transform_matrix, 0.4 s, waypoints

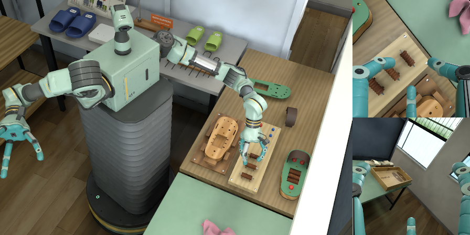R 206 -622 1341, 77 -63 -7, -64 -77 -1, 142, tips 0 -82 147, 71 41 147, -71 41 147. L 617 129 951, 29 -33 -90, 6 -93 36, 63, tips 0 40 147, 34 -20 147, -34 -20 147. Base. Camera 964 -829 2268, -41 52 -75, 76 65 4
right matrix: 0.052 -0.636 0.770 0.206 -0.051 -0.771 -0.634 -0.622 0.997 -0.006 -0.072 1.341; gripper: 0.142; thumb: 0.000 -0.082 0.147; index: 0.071 0.041 0.147; middle: -0.071 0.041 0.147
left matrix: 0.957 0.060 0.285 0.617 0.157 -0.929 -0.334 0.129 0.245 0.364 -0.898 0.951; gripper: 0.063; thumb: 0.000 0.040 0.147; index: 0.034 -0.020 0.147; middle: -0.034 -0.020 0.147
base: 0.000 0.000 0.000

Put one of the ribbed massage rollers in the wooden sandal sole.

right matrix: 0.050 -0.636 0.770 0.206 -0.050 -0.771 -0.634 -0.622 0.997 -0.006 -0.070 1.341
left matrix: 0.933 0.195 0.304 0.613 0.276 -0.927 -0.254 0.132 0.232 0.321 -0.918 0.925; middle: -0.034 -0.019 0.147
